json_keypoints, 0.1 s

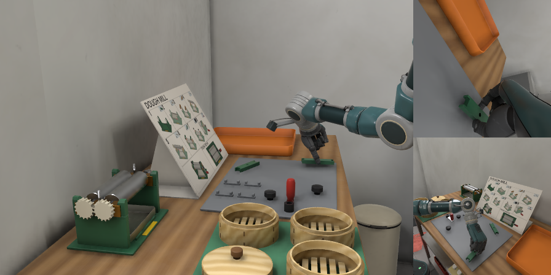R -13 -710 34, -33 17 -93, -45 -89 0, 8, tips 16 31 124, 17 64 125, 6 44 69, -10 40 62, -21 39 56. Base. Camera 682 420 429, -27 -93 -24, -96 29 -3
{"arm": {"points": [26.5, -730.3, 145.7, -7.1, -697.4, 34.4, -19.6, -722.3, 34.3], "thumb": [15.6, 30.9, 123.9], "index": [17.2, 64.1, 125.4], "middle": [6.4, 43.5, 69.3], "ring": [-9.7, 40.1, 61.6], "little": [-21.1, 39.5, 55.8]}, "base": [0.0, 0.0, 0.000]}

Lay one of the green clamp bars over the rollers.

{"arm": {"points": [35.8, -724.9, 194.9, -1.6, -698.0, 83.6, -9.3, -716.5, 83.5], "thumb": [17.3, 50.8, 117.2], "index": [19.1, 44.1, 118.1], "middle": [6.3, 43.5, 66.9], "ring": [-9.7, 40.1, 59.1], "little": [-20.1, 40.4, 54.5]}, "base": [0.1, 0.0, 0.000]}
